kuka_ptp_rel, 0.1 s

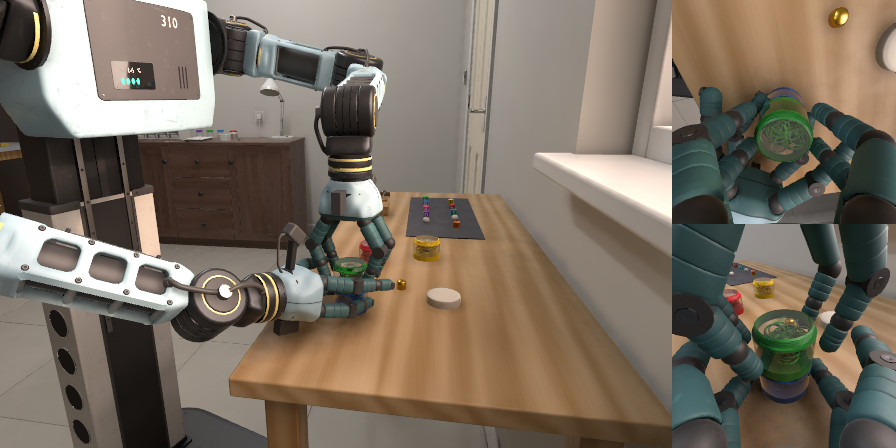R joints 43 40 -88 88 9 23 129, 460 17 818, 30 93 -19, 95 -31 0, 112, tips 19 -66 131, 19 66 131, -19 31 137, -19 -30 137. L joints 76 18 -94 87 -103 81 76, 462 21 841, 0 0 -100, 100 10 0, 47, tips 18 31 131, 19 -31 131, -19 -32 131, -19 31 132. Torso joints 695. Base. Camera 736 -501 1077, -48 84 -27, 87 49 -2

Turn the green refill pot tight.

L: PTP_REL {A1 -0.02, A2 -0.01, A3 -0.01, A4 -0.07, A5 -0.01, A6 -0.03, A7 -0.05}
L: GRIP(44.6)
L: SET_thumb({thumb_x 0.0, thumb_y -2.5, thumb_z 0.0})
L: SET_index({index_x 0.0, index_y 2.5, index_z 0.0})
L: SET_middle({middle_x 0.0, middle_y 3.1, middle_z 0.0})
L: SET_ring({ring_x 0.0, ring_y -2.9, ring_z 0.0})
